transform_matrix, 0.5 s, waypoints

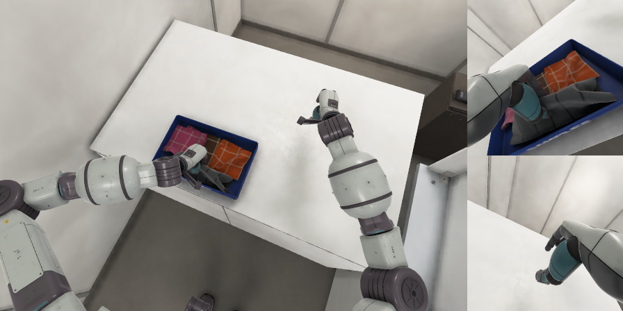R 1011 -8 964, 24 20 -95, 96 7 26, 37, tips 21 18 153, 22 98 155, 8 54 93. L 645 316 853, -2 0 -100, -100 -7 2, 12, tips 18 -37 154, 29 -68 156, 6 -70 158. Base. Camera 419 6 1847, 30 20 -93, 45 -89 -4
right matrix: -0.121 0.963 0.240 1.011 0.977 0.073 0.199 -0.008 0.174 0.259 -0.950 0.964; gripper: 0.037; thumb: 0.021 0.018 0.153; index: 0.022 0.098 0.155; middle: 0.008 0.054 0.093
left matrix: 0.069 -0.997 -0.021 0.645 -0.998 -0.069 0.003 0.316 -0.004 0.020 -1.000 0.853; gripper: 0.012; thumb: 0.018 -0.037 0.154; index: 0.029 -0.068 0.156; middle: 0.006 -0.070 0.158
base: 0.000 0.000 0.000

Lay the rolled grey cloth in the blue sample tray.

right matrix: -0.120 0.963 0.240 1.012 0.977 0.073 0.199 -0.007 0.174 0.258 -0.950 0.963; index: 0.021 0.098 0.155; middle: 0.008 0.054 0.092
left matrix: 0.068 -0.998 -0.009 0.644 -0.998 -0.068 0.001 0.316 -0.002 0.009 -1.000 0.855; gripper: 0.061; thumb: 0.021 -0.020 0.153; index: 0.030 -0.099 0.153; middle: 0.006 -0.101 0.152
